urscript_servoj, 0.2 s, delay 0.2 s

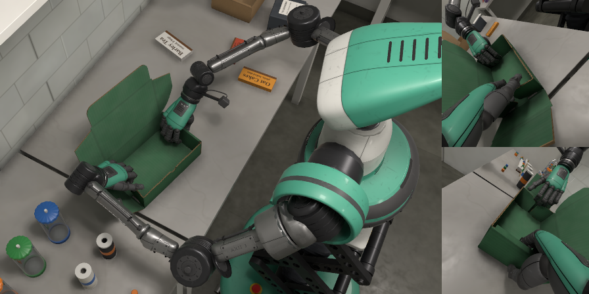R joints 73 34 -89 89 91 -44 -31, 481 1 23, -1 3 -100, 22 98 3, 10, tips 16 37 122, 21 60 123, 4 64 123, -13 66 121, -27 67 110. L joints 50 37 -30 70 77 -95 -89, 536 273 62, 11 11 -99, 18 97 13, 0, tips 65 -96 80, 23 -80 105, 5 -85 111, -13 -79 106, -32 -69 91. Torso joints 284. Base. Camera 70 706 1321, 19 -48 -85, -89 -46 6
servoj([1.2696, 0.5934, -1.5490, 1.5476, 1.5966, -0.7681, -0.5366]) # right
rq_move(228) # right
set_thumb([0.016, 0.037, 0.122]) # right
set_index([0.021, 0.060, 0.123]) # right
set_middle([0.004, 0.064, 0.123]) # right
set_ring([-0.013, 0.066, 0.121]) # right
set_little([-0.027, 0.067, 0.110]) # right
servoj([0.8699, 0.6460, -0.5323, 1.2155, 1.3448, -1.6591, -1.5477]) # left
rq_move(255) # left
set_thumb([0.065, -0.096, 0.080]) # left
set_index([0.023, -0.080, 0.105]) # left
set_middle([0.005, -0.085, 0.111]) # left
set_ring([-0.013, -0.079, 0.106]) # left
set_little([-0.032, -0.069, 0.091]) # left
set_torso([0.284])
set_base([0.000, 0.000, 0.0000])

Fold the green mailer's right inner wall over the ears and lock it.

servoj([1.2487, 0.6227, -1.5285, 1.5661, 1.6220, -0.7447, -0.5737]) # right
rq_move(255) # right
set_thumb([0.017, 0.054, 0.115]) # right
set_index([0.020, 0.049, 0.120]) # right
set_middle([0.004, 0.057, 0.122]) # right
set_ring([-0.013, 0.064, 0.121]) # right
set_little([-0.027, 0.061, 0.110]) # right
servoj([0.8674, 0.6464, -0.5401, 1.2137, 1.3329, -1.6547, -1.5489]) # left
set_index([0.024, -0.079, 0.105]) # left
set_middle([0.004, -0.086, 0.111]) # left
set_ring([-0.013, -0.078, 0.106]) # left
set_little([-0.032, -0.070, 0.092]) # left
set_base([0.000, 0.000, 0.0001])
